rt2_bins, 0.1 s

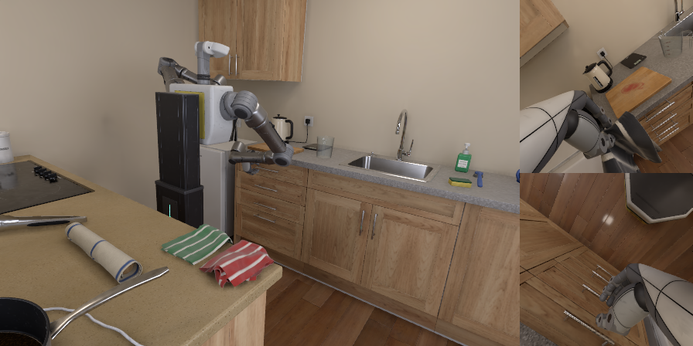R 547 29 857, 98 0 -21, -21 0 -98, 22, tips 15 32 135, 25 69 135, 6 70 135, -11 70 131. L 554 269 1189, 0 0 -100, -100 0 0, 0, tips 17 -42 133, 25 -57 135, 6 -57 135, -11 -52 132. Base. Camera -1025 -1183 1400, 77 58 -28, 61 -79 4

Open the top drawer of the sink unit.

0 128 128 122 128 128 128 202 128 128 128 128 128 128 128 128 128 128 128 128 128 128 122 128 128 128 255 128 128 128 128 128 128 128 128 128 128 128 128 128 128 128
